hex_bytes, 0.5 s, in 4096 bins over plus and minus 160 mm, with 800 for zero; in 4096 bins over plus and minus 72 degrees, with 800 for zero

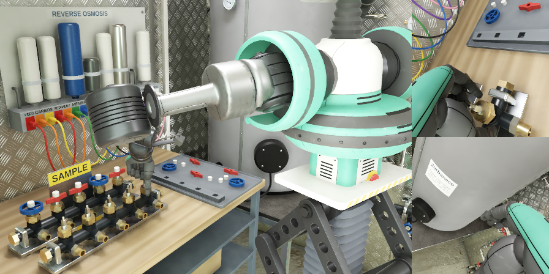R 448 111 1272, 0 100 -1, -13 1 99, 96, tips 15 -12 123, 21 106 124, 4 106 125, -13 107 122, -28 104 102. L -171 510 1032, 0 100 -1, 24 -1 -97, 29, tips 15 -16 124, 15 -78 125, 6 -44 74, -10 -40 66, -22 -39 59. Base. Camera 597, 0 32 95, 100 -1 0

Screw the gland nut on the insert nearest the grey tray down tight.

8008008008008008000008008008008008008008008008008008008008008008007FC7F67FB7FE807239B20800800800800800800800800800800800800800800800800800800
